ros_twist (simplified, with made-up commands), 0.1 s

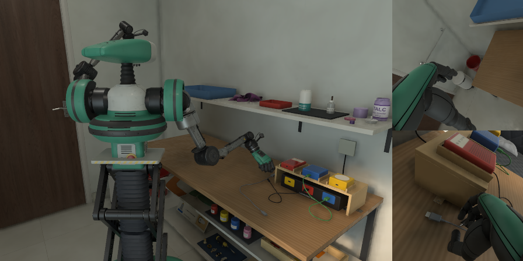R 233 -684 35, 15 -18 -97, -79 -62 -1, 10, tips 17 29 106, 18 65 107, 6 43 74, -9 40 66, -21 39 59. L 484 77 625, 0 0 -100, -100 0 0, 96, tips 15 12 123, 21 -106 124, 4 -106 125, -13 -107 122, -28 -104 102. Base. Camera -1097 -319 636, 97 2 -26, 2 -100 -1

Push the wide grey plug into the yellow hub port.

right_twist: {linear: {x: 0.009, y: -0.042, z: -0.033}, angular: {x: 0.00, y: 0.00, z: 0.00}}
right_gripper: {position: 0.011}
right_thumb: {thumb_x: 0.000, thumb_y: 0.000, thumb_z: 0.000}
right_index: {index_x: 0.000, index_y: 0.000, index_z: 0.000}
right_middle: {middle_x: 0.000, middle_y: 0.000, middle_z: 0.000}
right_ring: {ring_x: 0.000, ring_y: 0.000, ring_z: 0.000}
right_little: {little_x: 0.000, little_y: 0.000, little_z: 0.000}
left_twist: {linear: {x: 0.000, y: 0.000, z: 0.000}, angular: {x: 0.00, y: 0.00, z: 0.00}}
left_gripper: {position: 0.096}
left_thumb: {thumb_x: 0.000, thumb_y: 0.000, thumb_z: 0.000}
left_index: {index_x: 0.000, index_y: 0.000, index_z: 0.000}
left_middle: {middle_x: 0.000, middle_y: 0.000, middle_z: 0.000}
left_ring: {ring_x: 0.000, ring_y: 0.000, ring_z: 0.000}
left_little: {little_x: 0.000, little_y: 0.000, little_z: 0.000}
cmd_vel: {linear: {x: 0.000, y: 0.000}, angular: {z: 0.00}}
